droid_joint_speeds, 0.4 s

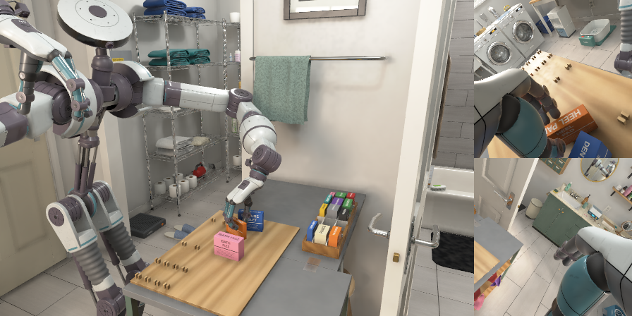R joints 3 77 65 119 90 -107 19, 405 -563 1390, 0 0 -100, 100 0 0, 119, tips 21 -14 152, 30 130 154, 6 130 155. L joints 95 35 -103 95 117 -57 -75, 586 11 891, 0 0 -100, 52 86 0, 33, tips 22 -31 153, 34 -85 154, 9 -85 154. Torso joints 526. Base. Camera 951 -1081 1490, -31 90 -29, 95 32 -1

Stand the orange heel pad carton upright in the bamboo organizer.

[0.00, 0.00, 0.00, 0.00, 0.00, 0.00, 0.00, 0.00, 0.000, 0.000, 0.000, 0.000, 0.000, 0.000, 0.000, 0.000, 0.000, 0.00, 0.00, -0.01, -0.01, 0.00, 0.01, -0.01, 0.72, 0.000, 0.000, 0.000, 0.000, 0.000, 0.000, 0.000, 0.000, 0.000, 0.000, 0.000, 0.000, 0.000]
